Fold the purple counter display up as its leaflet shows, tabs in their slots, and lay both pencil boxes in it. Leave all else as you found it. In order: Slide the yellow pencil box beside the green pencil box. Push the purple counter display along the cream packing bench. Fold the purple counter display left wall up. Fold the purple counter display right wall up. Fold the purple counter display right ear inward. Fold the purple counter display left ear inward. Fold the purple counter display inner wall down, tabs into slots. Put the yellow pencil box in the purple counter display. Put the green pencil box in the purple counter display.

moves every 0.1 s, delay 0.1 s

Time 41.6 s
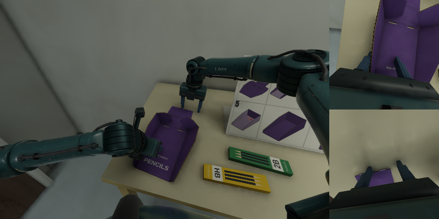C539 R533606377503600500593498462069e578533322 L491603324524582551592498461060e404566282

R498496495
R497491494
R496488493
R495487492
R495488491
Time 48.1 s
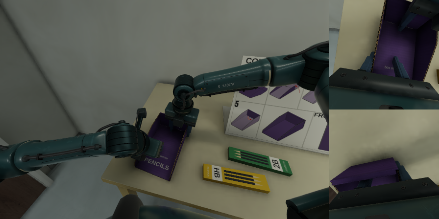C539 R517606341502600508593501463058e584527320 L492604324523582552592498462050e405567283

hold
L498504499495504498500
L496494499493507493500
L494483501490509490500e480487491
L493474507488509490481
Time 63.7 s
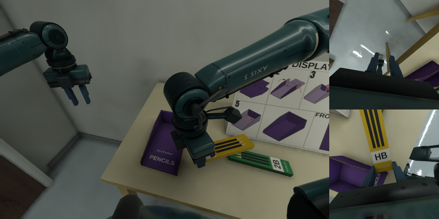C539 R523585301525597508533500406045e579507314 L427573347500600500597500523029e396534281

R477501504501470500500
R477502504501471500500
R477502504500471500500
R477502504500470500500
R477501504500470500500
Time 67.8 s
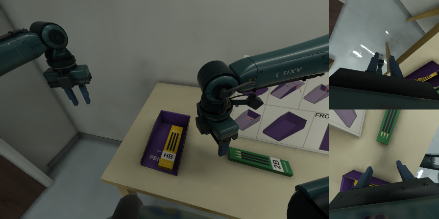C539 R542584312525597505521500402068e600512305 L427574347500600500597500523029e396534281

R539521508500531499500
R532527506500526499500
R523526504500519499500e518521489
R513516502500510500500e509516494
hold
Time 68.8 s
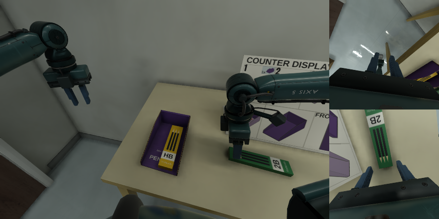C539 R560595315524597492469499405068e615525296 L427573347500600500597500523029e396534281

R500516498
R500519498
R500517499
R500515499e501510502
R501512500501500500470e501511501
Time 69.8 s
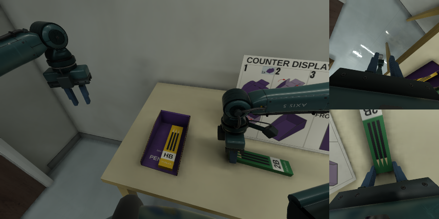C539 R560605315524597492470500405045e615530298 L427573347500600500597500523029e396534281

R500498500
R500488500
R499476499
R495462498499497500500
R489455497499493500500
R475460495500484500500
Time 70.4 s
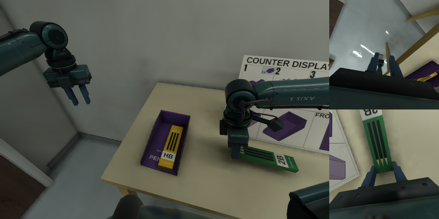C539 R560596314524597493471500404045e616528296 L427573347500600500597500523029e396534281

R462473492500476499500e471474524
R453487490500470499500
R450497489500468500500
R449502488499467501500
R449503489499467501500
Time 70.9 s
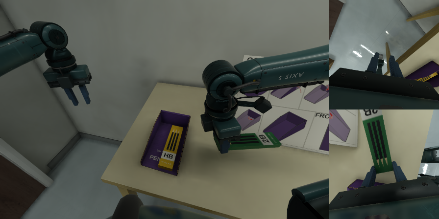C539 R541584311526596504513500401045e600517308 L427573347500600500597500523029e396534281

R448503489500468501500e446490522
R448502488500468500500
R448502489500468500500
R448502489500467501500
R449502488500467501500
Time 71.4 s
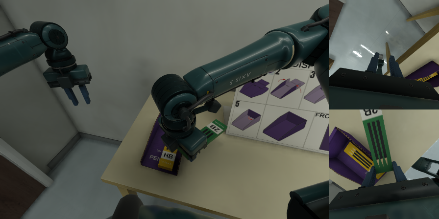C539 R515585305520596517566499425045e572513319 L427573347500600500597500523029e396534281

R450502488500468501500
R455502490500472501500e461501501
R464501492500478501500e470500499
R479500495500487501500e483498498
Re494500499
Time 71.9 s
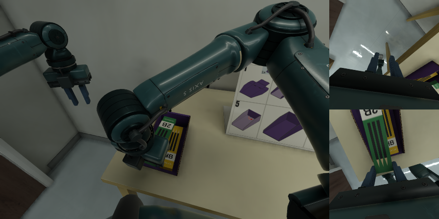C539 R491586299509597524595500468045e550514320 L427573347500600500597500523029e396534281

hold
hold
hold
R500512502
R500524504
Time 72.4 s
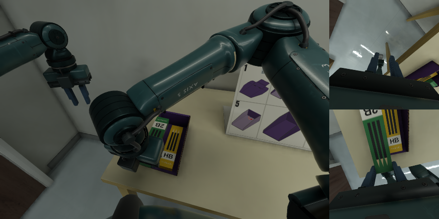C539 R489586299507597524596500472045e549514320 L427573347500600500597500523029e396534281

R500533504
R500534504
R500529503501500500500
R500521501
R500512500
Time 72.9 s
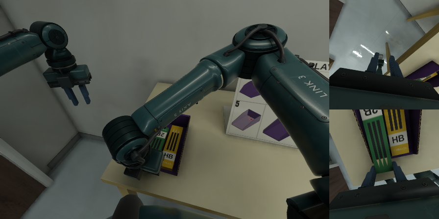C539 R489601301507597524596500472045e546522322 L427573347500600500597500523029e396534281

R500505500500500500510
R500501500500500500509
hold
R500500500
R499500498
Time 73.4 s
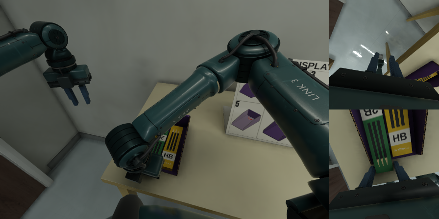C539 R489604301507597525596500472054e545524323 L427573347500600500597500523029e396534281

R496499487
R491499477
R481499484
R475500498
R480500509
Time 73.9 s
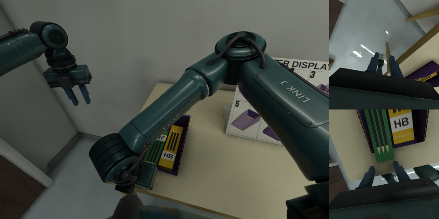C539 R484604295507597525596500472054e538524321 L427573347500600500597500523029e396534281

R491500513
R501500518
R506500522
R506500522
R505498517
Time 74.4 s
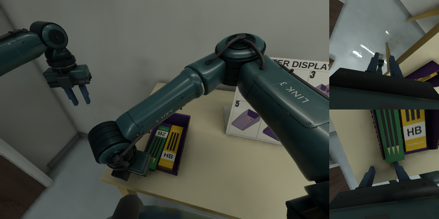C539 R481604303507597525596500472054e539525322 L427573347500600500597500523029e396534281

R501492505 L500500500
R497483495
R496472491
R499464493500500500537
R509460493
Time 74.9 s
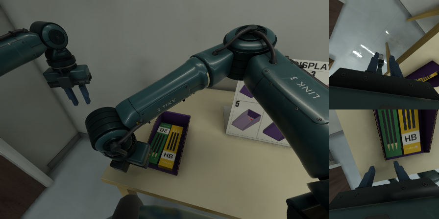C539 R481595304507597525596500472054e541522321 L428573347500600500597500523029e396534281

R518461489e519474495
R527465485
R531469484
R528476486
R521482489
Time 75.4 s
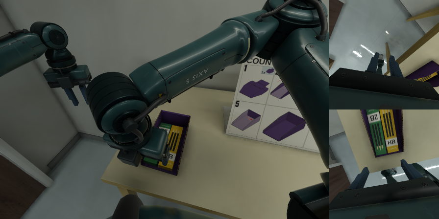C539 R493577297506597525596501472091e552510319 L427574347500600500597500523029e396534281

R511491494
R504497498
hold
hold
hold
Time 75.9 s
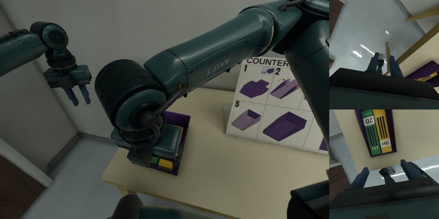C539 R497574295507597525596501472091e557507318 L428574347500600500597500523029e396534281

hold
hold
hold
hold
hold
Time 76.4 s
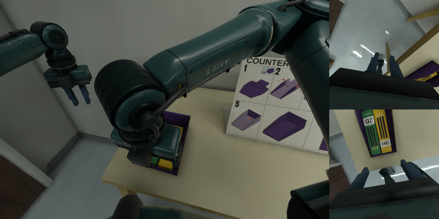C539 R497574295507597525596500472091e557508318 L427574347500600500597500523029e396534281

done
